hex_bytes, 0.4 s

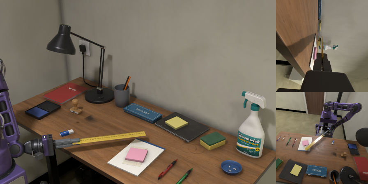R -269 856 1250, 97 3 23, 3 -100 1, 2. Camera 912, -1 45 89, 100 2 0

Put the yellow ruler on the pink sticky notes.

52D7DCB5A83D804809FFF
